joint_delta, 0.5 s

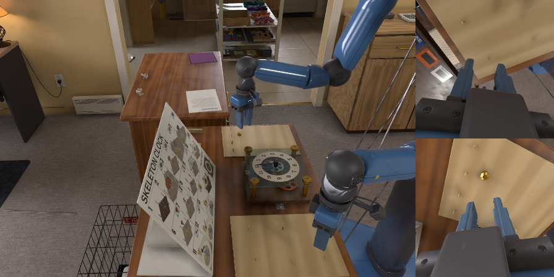R joints -3 11 92 0 -103 60, 501 -195 85, 0 0 -100, -84 -54 0, 28. L joints 23 -6 113 0 -107 -60, 367 339 92, 0 0 -100, -60 -80 0, 35. Torso joints 759. Base. Camera 644 834 752, 0 -81 -58, -100 2 -2

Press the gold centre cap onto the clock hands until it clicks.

R542513407500581499500 L499500500500500500500 B500500500
